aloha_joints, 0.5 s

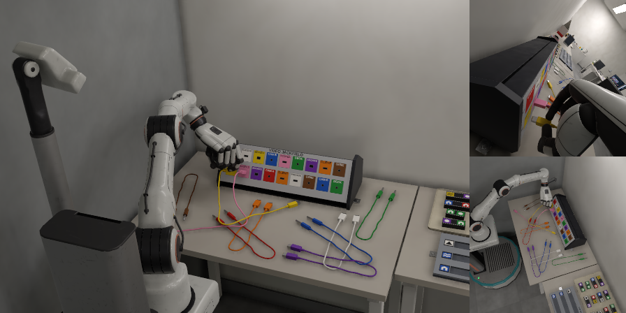R joints -20 54 55 -75 118 76, 708 93 86, -13 -8 -99, -6 -99 9, 2, tips 24 50 155, 26 81 157, 9 64 89, -14 61 79, -31 59 72. Torso joints 442. Base. Camera -919 -698 1178, 79 36 -50, 38 -92 -7
[-0.353, 0.938, 0.956, -1.309, 2.065, 1.322, 0.01, 0.024, 0.050, 0.155, 0.026, 0.081, 0.157, 0.009, 0.064, 0.089, -0.014, 0.061, 0.079, -0.031, 0.059, 0.072, 0.442, 0.000, 0.000, 0.000]

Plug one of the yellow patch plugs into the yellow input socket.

[-0.354, 0.950, 0.943, -1.315, 2.057, 1.329, 0.00, 0.027, 0.066, 0.147, 0.029, 0.065, 0.148, 0.009, 0.064, 0.089, -0.014, 0.061, 0.079, -0.031, 0.059, 0.072, 0.442, 0.000, 0.000, 0.000]
